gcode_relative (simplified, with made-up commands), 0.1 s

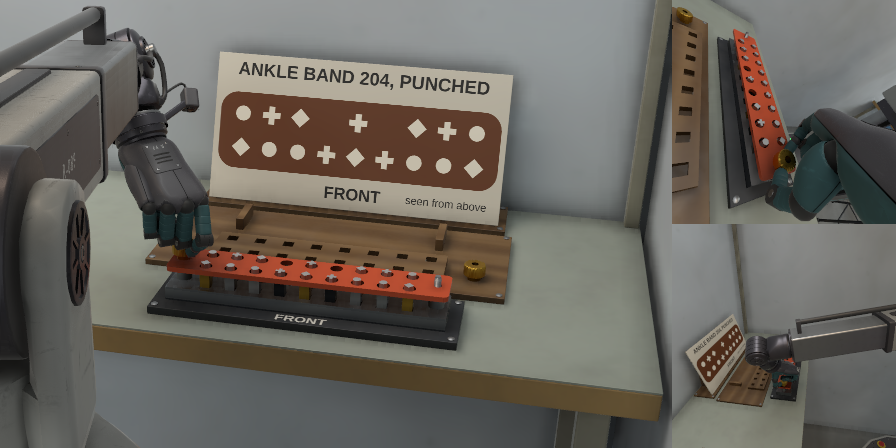R 613 289 47, 0 0 -100, -36 -93 0, 4, tips 17 29 105, 18 65 105, 7 32 70, -8 29 64, -17 31 57. Base. Camera -280 -465 604, 78 48 -41, 53 -84 3

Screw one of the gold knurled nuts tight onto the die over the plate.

G91 G1 X-0.2 Y-1.1 Z-0.9 A0.1 B-0.1 C1.0 S0.0
M100 (thumb) -0.7 -5.0 2.0
M100 (index) -1.0 4.2 2.4
